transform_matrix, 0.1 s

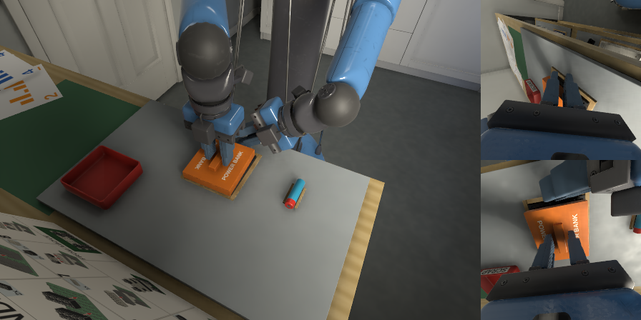R 492 12 61, -6 1 -100, 6 100 0, 28. L 413 21 37, 4 -79 -61, 13 61 -78, 14. Base. Camera 850 211 501, -61 -26 -75, -39 92 0
right matrix: -0.996 0.060 -0.063 0.492 0.060 0.998 0.005 0.012 0.063 0.001 -0.998 0.061; gripper: 0.028
left matrix: -0.990 0.134 0.038 0.413 0.052 0.610 -0.791 0.021 -0.130 -0.781 -0.611 0.037; gripper: 0.014
base: 0.000 0.000 0.000

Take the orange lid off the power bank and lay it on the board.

right matrix: -0.996 0.060 -0.061 0.492 0.060 0.998 0.006 0.012 0.061 0.003 -0.998 0.058
left matrix: -0.990 0.137 0.045 0.415 0.049 0.613 -0.789 0.021 -0.135 -0.778 -0.613 0.036
